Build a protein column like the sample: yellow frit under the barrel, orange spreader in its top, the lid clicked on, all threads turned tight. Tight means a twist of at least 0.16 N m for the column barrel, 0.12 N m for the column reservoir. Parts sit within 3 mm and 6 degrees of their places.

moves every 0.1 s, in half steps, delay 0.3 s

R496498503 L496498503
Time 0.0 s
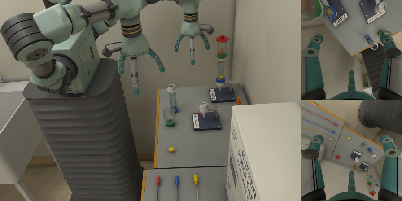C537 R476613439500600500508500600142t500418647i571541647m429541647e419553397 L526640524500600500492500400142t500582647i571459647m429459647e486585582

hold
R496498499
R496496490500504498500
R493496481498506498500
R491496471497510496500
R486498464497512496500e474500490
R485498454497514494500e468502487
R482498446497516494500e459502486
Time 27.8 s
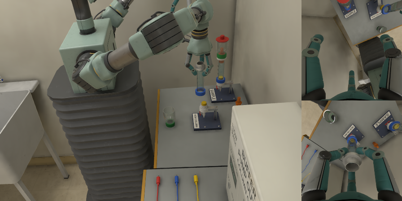C537 R532641482500600500597500523025t500481646i518511646m481511646e497571421 L525605539500600500504500400142t500582647i571459647m429459647e488563597

R496502501500500498500
hold
hold
hold
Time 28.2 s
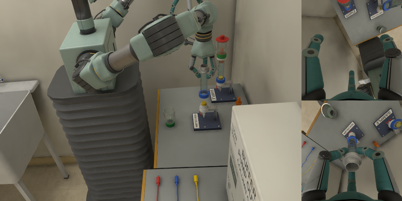C537 R533643481499600500597500525025t500481646i518511646m481511646e498572421 L525605539500600500504500400142t500582647i571459647m429459647e488563597

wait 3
R498508500
R498522500
R498542500
R498552500
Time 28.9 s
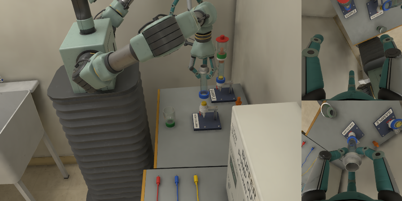C537 R533643481500600500597500525025t500481646i518511646m481511646e497572421 L525605539500600500504500400142t500582647i571459647m429459647e488563597

R496550501
R496538501
R496524501
R496516501
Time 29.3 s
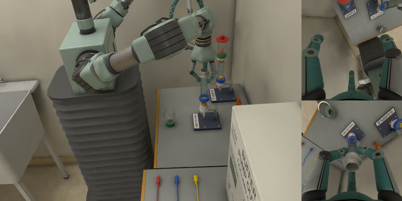C537 R533650481500600500597500525025t500481646i518511646m481511646e500577421 L525605539500600500504500400142t500582647i571459647m429459647e488563597

hold
R498504500
R498500498
hold
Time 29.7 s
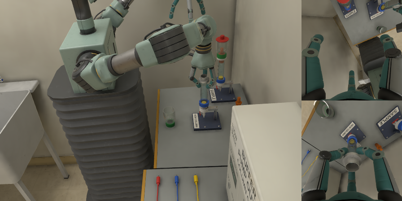C537 R533655481500600500597500525025t500481646i518511646m481511646e501578420 L525605539500600500504500400142t500582647i571459647m429459647e488563597

hold
R498500500500528500500e503498508
R498500500500558500500
R498500502500596500500m516489491
R496500503500622500500
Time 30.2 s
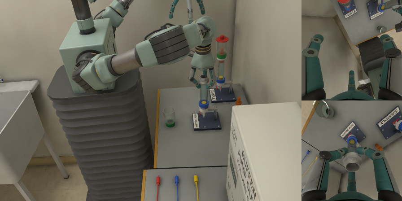C537 R533655481500600500597500522025t500481646i518510646m482511646e501579420 L525605539500600500504500400142t500582647i571459647m429459647e488563597

R496500503500636500500
R498500500500642500500
R498500500500642500500
R498500500500644500500e505506503
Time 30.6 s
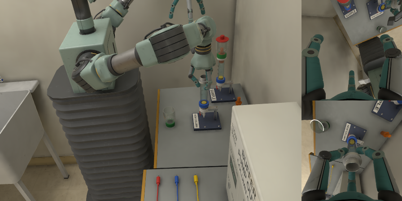C537 R533655481500600500592500460025t500481646i519510646m482511646e501579421 L525605539500600500504500400142t500582647i571459647m429459647e488563597

R498500500500644500500
R498500500500644500500
R498500500500644500500i484493492m515488492
R498500500500644500500
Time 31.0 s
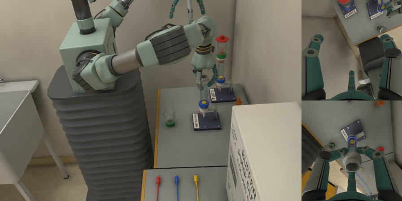C537 R533656482500600500542500409025t500481646i519510646m482511646e502579421 L525605539500600500504500400142t500582647i571459647m429459647e488563597

R498500500500642500500e503502504
R498500500500642500500
R496500501500642500500
R496500501500644500500
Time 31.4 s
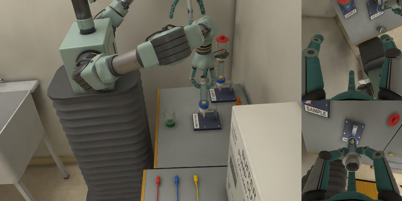C537 R534656482500600500452500412025t500481646i518511646m482511646e502580420 L525605539500600500504500400142t500582647i571459647m429459647e488563597

R496500499500644500500
R496500499500644500500
R496500501500642500500
R496500501500642500500
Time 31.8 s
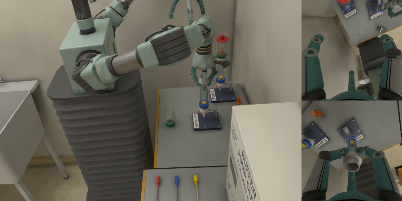C537 R534656481500600500403500477025t500481646i518511646m481511646e502580420 L525605539500600500504500400142t500582647i571459647m429459647e488563597

R496500501500642502500
R496500501500644502500e505506503
R496500501500644502500
R496500501500644500500
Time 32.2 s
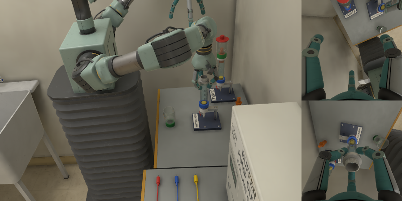C537 R534656481500600500417500556025t500481646i518511646m481510646e502582419 L525605539500600500504500400142t500582647i571459647m429459647e488563597

R496500501500642500500
R496500501500640500500
R496500501500624500500
R496500501500602500500
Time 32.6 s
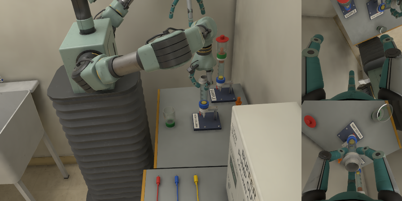C537 R533656481500600500476500597025t500481646i518511646m481510646e502582419 L525605539500600500504500400142t500582647i571459647m429459647e488563597

R496500501500564500500
R496500501500532500500
hold
hold
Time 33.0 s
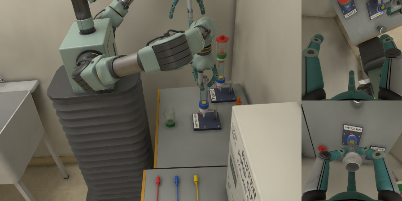C537 R533656481500600500544500590025t500481646i518511646m481510646e503583419 L525605539500600500504500400142t500582647i571459647m429459647e488563597

Ri485491493m516489491
R498500500t500510496i489493495m512492494
R498498502t500503499i496498499m504497499
R498498502500494502500t500499500i500501500m499500500
R498498502500472500500t500498500i502501500m498501500
R498498502500442500500t500497500i503502500m497502500
R498498502500406500500t500496500i504502500m497502500e501492508
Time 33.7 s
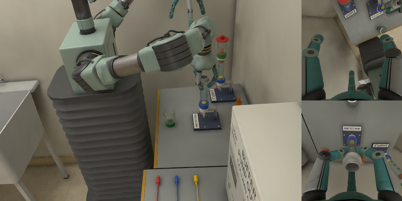C537 R533656481500600500552500586026t500480647i519511646m481511647e503584419 L525605539500600500504500400142t500582647i571459647m429459647e488563597

R498496502500380500500t500493500i504502500m497503500
R496496501500364500500t500495500m498502500
R496496501500358500500
R496498501500358500500
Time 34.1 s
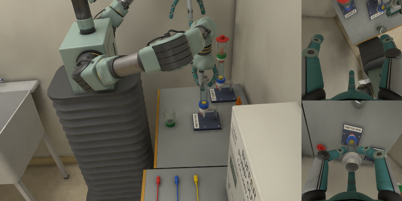C537 R533656481500600500527500596033t500477647i521513646m478512647e503583419 L525605539500600500504500400142t500582647i571459647m429459647e488563597

R498498500500358500500
R498498500500358500500
R498498500500358500500
R498496500500358500500
